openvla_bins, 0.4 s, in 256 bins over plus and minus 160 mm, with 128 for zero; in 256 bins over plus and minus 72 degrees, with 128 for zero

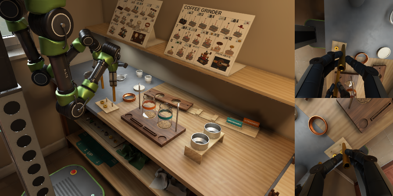R -196 -85 1329, -3 86 51, 10 51 -86, 4, tips 0 -10 145, 12 11 147, -12 12 146. L -282 -165 1409, -1 86 51, 73 -35 59, 4, tips 0 10 145, 12 -11 146, -12 -11 146. Base. Camera 1623, 0 -85 -52

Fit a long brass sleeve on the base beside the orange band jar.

190 133 69 126 155 142 0 128 129 127 128 127 128 128 128 128 197 121 74 127 135 134 0 128 128 128 128 128 128 128 128 128 128 128 128
